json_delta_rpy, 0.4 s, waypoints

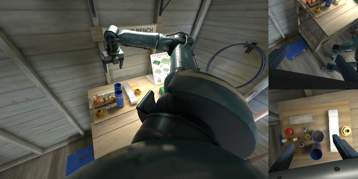R 469 -437 301, 29 -15 -94, -46 -89 0, 88. L 377 246 345, 16 -67 -73, -98 -20 -2, 110. Base. Head -57 41. Camera 75 -71 580, 41 -63 -66, -84 -54 0

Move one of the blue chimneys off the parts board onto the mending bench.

{"right": {"position": {"x": -3.0, "y": -9.6, "z": -91.0}, "rotation": {"roll": 0.4, "pitch": 0.7, "yaw": -1.8}, "grip": 0.69}, "left": {"position": {"x": 0.2, "y": 0.2, "z": 0.0}}, "base": {"forward": -0.2, "left": 0.0, "turn_left": 0.0}}
